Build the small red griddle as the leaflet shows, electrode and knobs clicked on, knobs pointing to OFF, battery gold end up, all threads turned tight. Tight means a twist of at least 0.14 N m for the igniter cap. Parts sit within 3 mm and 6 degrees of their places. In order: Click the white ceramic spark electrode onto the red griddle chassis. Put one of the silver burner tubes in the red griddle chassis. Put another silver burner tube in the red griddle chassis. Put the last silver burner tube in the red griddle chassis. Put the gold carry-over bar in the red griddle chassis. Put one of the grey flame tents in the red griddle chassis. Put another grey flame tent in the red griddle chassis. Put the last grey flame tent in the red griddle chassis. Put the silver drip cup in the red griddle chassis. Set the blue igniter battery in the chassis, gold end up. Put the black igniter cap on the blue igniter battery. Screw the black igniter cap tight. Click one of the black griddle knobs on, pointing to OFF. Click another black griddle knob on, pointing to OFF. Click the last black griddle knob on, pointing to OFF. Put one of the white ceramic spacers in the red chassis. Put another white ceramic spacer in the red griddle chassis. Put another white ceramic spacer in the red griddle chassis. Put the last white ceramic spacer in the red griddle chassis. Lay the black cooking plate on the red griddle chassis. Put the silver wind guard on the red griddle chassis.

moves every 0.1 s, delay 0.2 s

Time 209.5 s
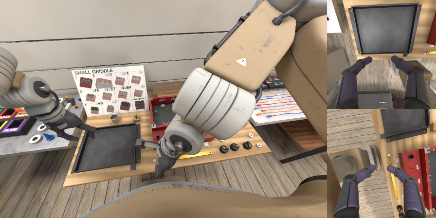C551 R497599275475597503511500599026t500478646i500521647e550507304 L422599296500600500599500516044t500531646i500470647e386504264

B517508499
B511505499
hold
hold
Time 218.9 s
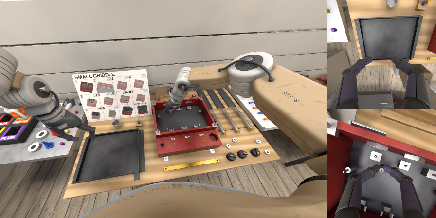C551 R512638360487596525591502541006t500488646i500511646e560542314 L422599296500600500599500516044t500531646i500470647e384504266

R501504498
R501504498
R501498499t500513494i500482492
R501498498t500514493i500480491
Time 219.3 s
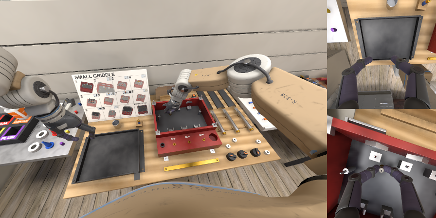C551 R512639360486596525591503541006t500489646i500511646e560543314 L422599296500600500599500516044t500531646i500470647e384504266

hold
hold
Rt500513494
hold
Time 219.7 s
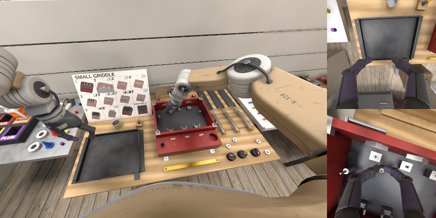C551 R512639360486596525591503541005t500489645i500511646e560543314 L422599296500600500599500516044t500531646i500470647e384504266

Ri500479490
R501502498t500517492i500474487
R501506498t500518491i500473486
R501509498t500520489i500470483
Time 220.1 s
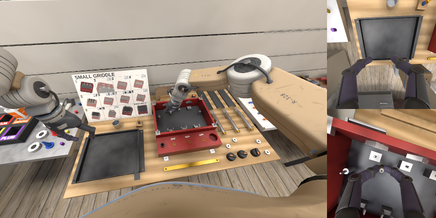C551 R512639360486596525591503541005t500489645i500511646e560543314 L422599296500600500599500516044t500531646i500470647e384504266

R502512498t500523487i500466479
R502511497t500526484i500461474
R502509496t500529482i500458470
R503503493t500529480i500457465
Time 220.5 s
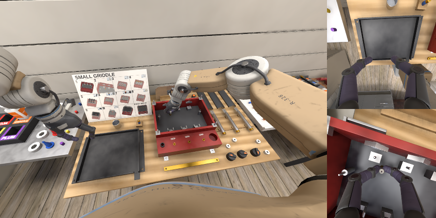C551 R511641361485595526591503541000t500493643i500508644e559545314 L422599296500600500599500516044t500531646i500470647e384504266

R505497492t500529479i500457461
R506494492
R506490492i500457461
R506490492
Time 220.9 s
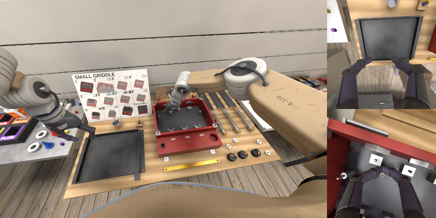C552 R511641360485596525591503542000t500496642i500504643e559544312 L422599295500600500599500516044t500531646i500470647e385504264

hold
Rt500530478i500456458
hold
hold
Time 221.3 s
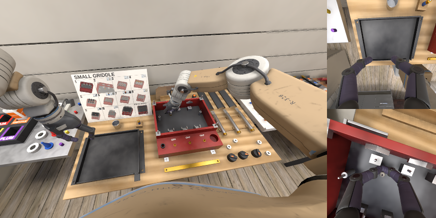C552 R512641359485596525591503542000t500496642i500504645e560543312 L422599294500600500599500516044t500531646i500470647e385503263

Rt500531477i500455457
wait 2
R502497497500500500500i500454456
R502498497
Rt500531477i500453455
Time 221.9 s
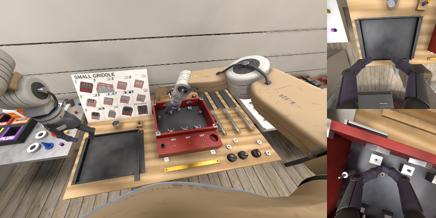C552 R511641360485596525591503542000t500496643i500505646e560544312 L422599294500600500599500516044t500531646i500470647e385504263

R503497497500501500500
R501499499500500500500
hold
Rt500529478i500454455
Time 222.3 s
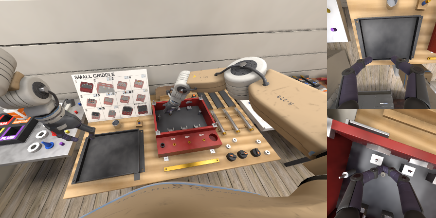C551 R510641361485596525590503543000t500498642i500505646e558544313 L422599295500600500599500516044t500531646i500470647e384504265

hold
Rt500528477i500454454
Rt500527478i500455455
Rt500519484i500462466
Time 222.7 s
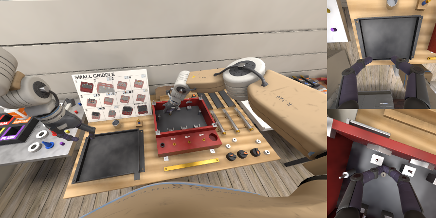C551 R510641361485596525590503543000t500498641i500506646e558545313 L422599296500600500599500516044t500531646i500470647e384504266

Rt500499497i500487489
Rt500481503i500513501
Rt500477505i500521504
Rt500476506i500524505
Rt500489502i500514502
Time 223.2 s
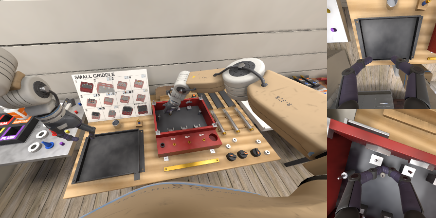C551 R510641361485596525590503543013t500483643i500513646e557545313 L422599295500600500599500516044t500531646i500470647e384504265

Rt500499500i500503500
Rt500504500i500497499
Rt500505500i500496499
hold
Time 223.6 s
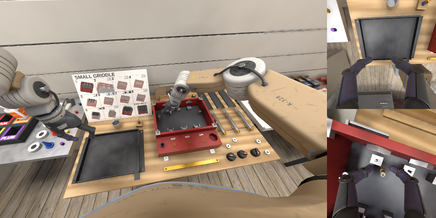C551 R510641361485596525590503543036t500473645i500526648e558545313 L422599296500600500599500516044t500531646i500470647e384504266

Rt500502500i500498499
Rt500501501i500498500
R502498498500501500500t500501501
R502498498499502499500
Rt500501500i500499500
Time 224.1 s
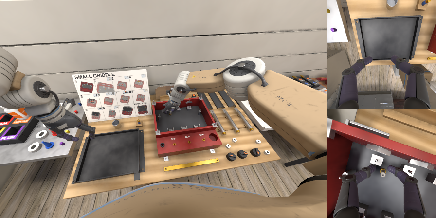C551 R511641361485596525591503542027t500478646i500521647e558545313 L422599296500600500599500516044t500531646i500470647e384504266

Rt500501500i500499499
Rt500501500
hold
R503490497
R505471494
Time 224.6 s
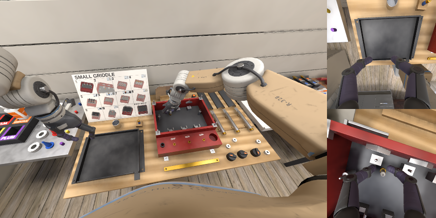C551 R510641361486596525591503541024t500479646i500520646e557545313 L422599296500600500599500516044t500531646i500470647e384504266

R508454493
R511446494
R519447495500501500500t500495500i500505500
R532458493499503500500
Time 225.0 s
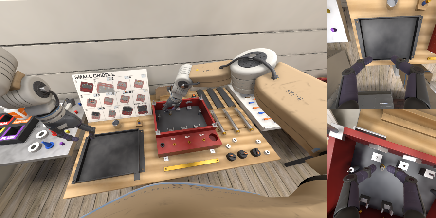C551 R513626359486596525591503541024t500479646i500520646e564533315 L422599296500600500599500516044t500531646i500470647e384504265

R544473490499505499500
R553486488499506499500
R555495487499505499500
R558499487499505499500
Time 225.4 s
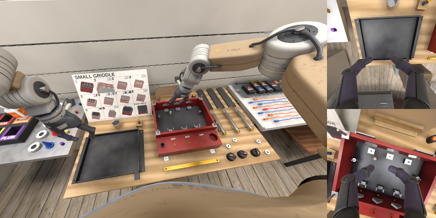C551 R528614356488596526593502536034t500474646i500525646e580524313 L422599296500600500599500516044t500531646i500470647e384504266

R556499487499506499500
R556499487499506499500
R556499487499506499500
R556499487500505499500
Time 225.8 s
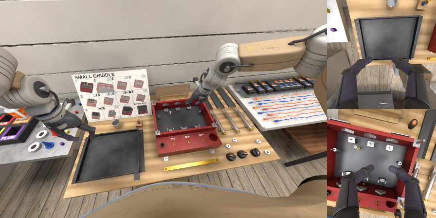C551 R548614352490596526596502529034t500474646i500525646e599523307 L422599296500600500599500516044t500531646i500470647e384504266

R556499487500505499500
R554500487499505499500e533500475
R552504488499506499500e530504475
R546514489500506499500e524510479
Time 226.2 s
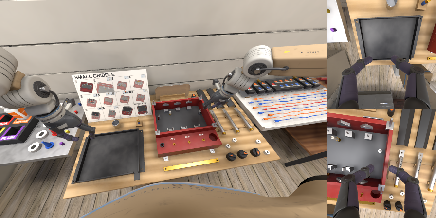C551 R573614347493596526598501521034t500474646i500525646e616524297 L422599296500600500599500516044t500531646i500470647e384504266

R537526490500504499500e518521485
R523535494500502499500e509525494
R512539496e500521502
R504536499e495517507
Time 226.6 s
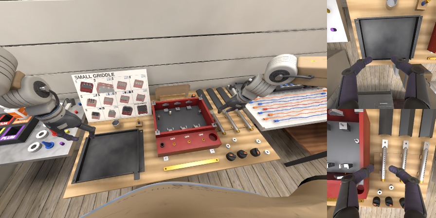C551 R588622344496596526599500516034t500474646i500525646e625531290 L422599296500600500599500516044t500531646i500470647e384504266

R500528499
R499513498
R499503498
hold
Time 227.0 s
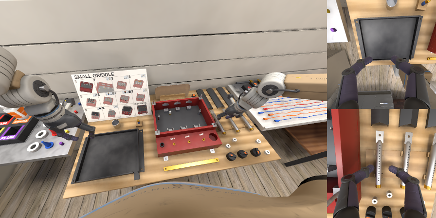C551 R590635343496597526599500515034t500474646i500525646e623536291 L422598296500600500599500516044t500531646i500470647e384504265

hold
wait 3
R498498499
hold
R498498499
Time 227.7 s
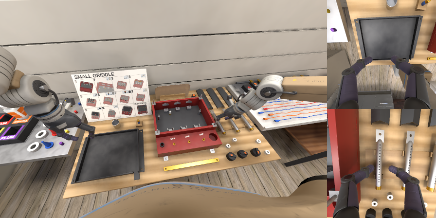C551 R590635343496596526599500515034t500474646i500525646e623536292 L422598296500600500599500516044t500531646i500470647e384504266

hold
hold
R496504501
R494510503
R495515503
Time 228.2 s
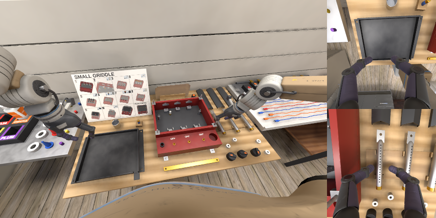C551 R590635344496596526599500515034t500474646i500525646e623536292 L422598296500600500599500516044t500531646i500470647e384504266

R497516501
R499517499500500500500
R500516498
R500509498
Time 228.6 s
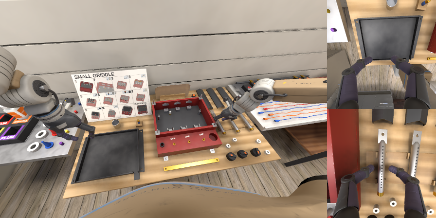C551 R588642345496597526599500515034t500474646i500525646e620540295 L422598296500600500599500516044t500531646i500470647e384504265

hold
R499499499
hold
hold
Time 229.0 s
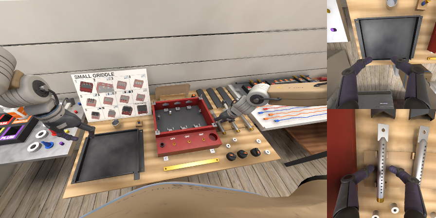C551 R588646345496597526599500515034t500475646i500525646e619542295 L422598296500600500599500516044t500531646i500470647e384504266

Rt500505500i500496500
hold
Rt500505500i500496500
Rt500505500i500496500
Rt500505500i500496500
Rt500505500i500496500
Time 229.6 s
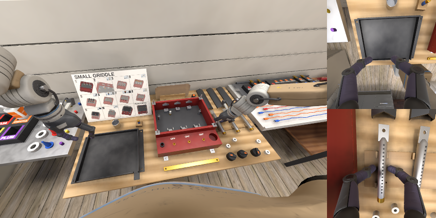C551 R588646345496597526599500515026t500479646i500521646e619542295 L422598296500600500599500516044t500531646i500470647e384504266

Rt500505500i500496500
Rt500505500i500496500
Rt500501500i500499500
Rt500510496i500485494
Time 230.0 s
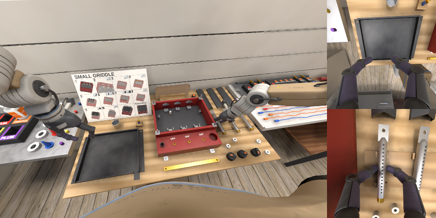C551 R588646345496597526599500515018t500484646i500518647e619542295 L422598296500600500599500516044t500531646i500470647e384504266

Rt500519490i500471485
Rt500526486i500463479
Rt500522488i500467482
Rt500516493i500475489
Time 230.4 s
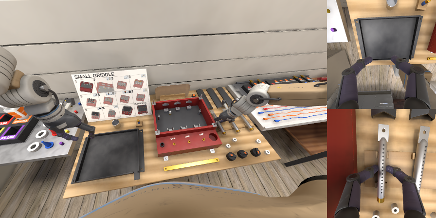C551 R588646345496597526599500515014t500486645i500516646e619542295 L422598296500600500599500516044t500531646i500470647e384504266

Rt500511496i500483494
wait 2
R500480499i500482493
R500460499
R500444500t500513495i500481492
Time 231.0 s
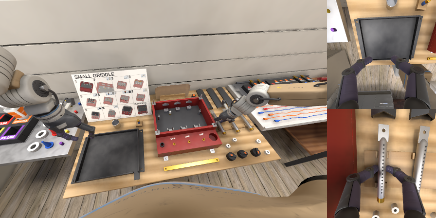C551 R588644344496597526599500515014t500486646i500517646e620541295 L422598296500600500599500516044t500531646i500470647e384504265

R498441499t500516493i500477490
R495439499t500518491i500473487
R488441499t500520490i500470484e497472500
R473452499t500522488i500467481
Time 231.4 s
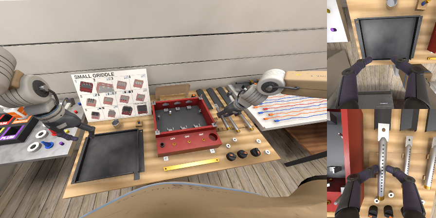C551 R587621345496596526599500515013t500486646i500516646e624531290 L422598296500600500599500516044t500531646i500470647e384504266

R456464499t500524487i500464479
R444480499
R440491499
R440497498
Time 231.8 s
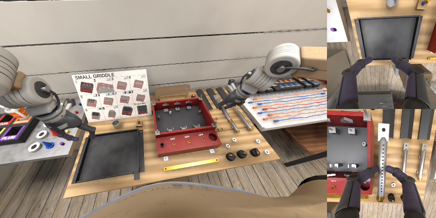C551 R575608345496596526599500515013t500487645i500516646e616523297 L422599296500600500599500516044t500531646i500470647e384504266

R440498498e452493527
R440498497
R440498497
R441498498
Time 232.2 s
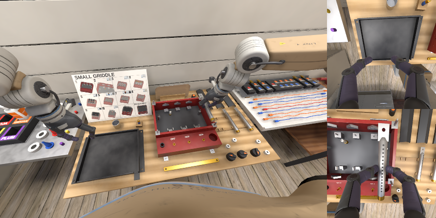C551 R548607344496597526599500515013t500487645i500516646e597520308 L422599296500600500599500516044t500531646i500470647e384504266

R441499498
R442501498
R444506498
R454518498
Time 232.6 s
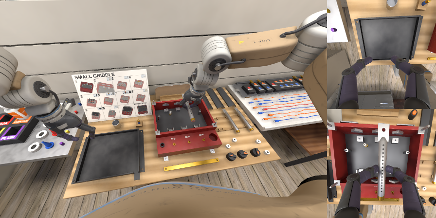C551 R524608344496597525599500515013t500487645i500516646e574521313 L422599296500600500599500516044t500531646i500470647e384504266

R465530498
R481539499
R493543499
R500540499
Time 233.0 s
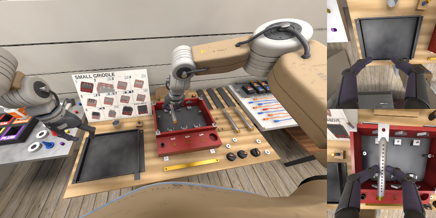C551 R509619343497597525599499515013t500487645i500516646e558529314 L422599296500600500599500516044t500531646i500470647e385504266

R502535499
R502521499
hold
hold
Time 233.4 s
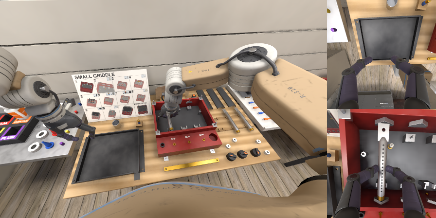C551 R508633343496597525599500515013t500487645i500516646e556539313 L422599296500600500599500516044t500531646i500470647e384504266

hold
hold
hold
hold
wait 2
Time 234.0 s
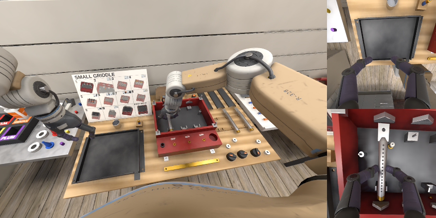C551 R508634344496597526599500515013t500487645i500516646e556539314 L422599296500600500599500516044t500531646i500470647e384504266

R503499499
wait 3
R501499499498500500500
R501500499495500499500
R501501499494500499500
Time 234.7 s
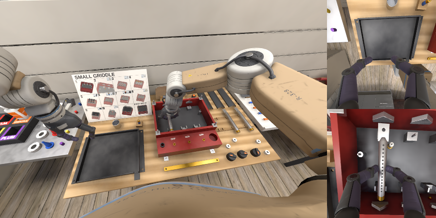C551 R509634344496597525599500515013t500487645i500516646e556539314 L422599296500600500599500516044t500531646i500470647e384504266

R501502499
R501503499
R501504499
R501504499
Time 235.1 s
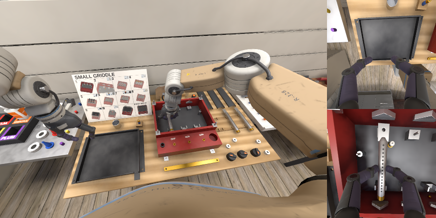C551 R509635344497598520599500515013t500487645i500516646e555540313 L422599296500600500599500516044t500531646i500470647e384504266

R501503499
R501503499
R501503499
R501504498
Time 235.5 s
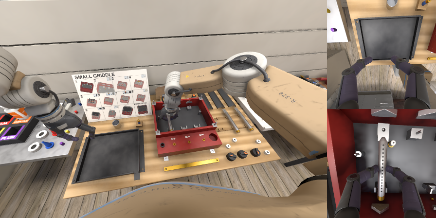C551 R509637344497598520599500515013t500487645i500516646e554541313 L422599296500600500599500516044t500531646i500470647e384504266

R502504498
R502503499
hold
R502498499
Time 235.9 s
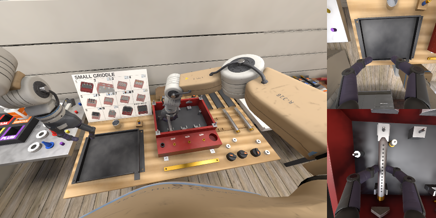C551 R509639344497598520599500515013t500487645i500516646e554543313 L422599296500600500599500516044t500531646i500470647e384504266

hold
hold
hold
hold
